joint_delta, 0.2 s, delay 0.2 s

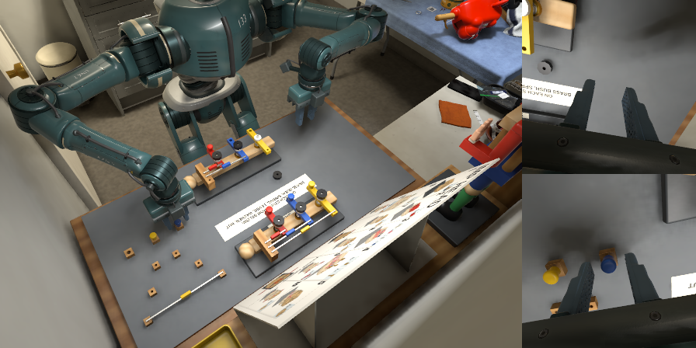R joints 115 67 -125 106 96 -76 36, 428 -352 909, 0 0 -100, 0 100 0, 38. L joints 97 32 -82 109 -81 99 -102, 400 90 1018, 1 0 -100, 1 100 0, 33. Torso joints 365. Base. Camera 895 -431 1699, -48 36 -80, 58 82 2

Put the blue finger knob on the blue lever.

R490499498499494511501500 B500500500
